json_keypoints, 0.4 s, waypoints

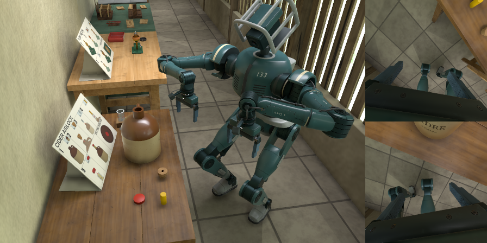R 331 -199 178, 0 0 -100, 0 -100 0, 110. L 416 201 263, 0 0 -100, 0 -100 0, 110. Base. Camera 1170 675 1006, -55 -60 -58, -73 68 -1
{"right": {"points": [330.9, -198.6, 297.8, 331.2, -134.0, 177.6, 331.2, -264.0, 178.0]}, "left": {"points": [416.1, 201.0, 382.6, 416.5, 135.7, 262.8, 416.4, 265.7, 262.4]}, "base": [0.0, 0.0, 0.000]}

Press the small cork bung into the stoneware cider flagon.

{"right": {"points": [332.6, -200.2, 296.7, 332.6, -135.3, 176.7, 332.5, -265.3, 176.7]}, "left": {"points": [417.8, 199.3, 382.1, 417.8, 134.2, 262.1, 417.8, 264.2, 262.1]}, "base": [71.6, -50.3, -0.180]}
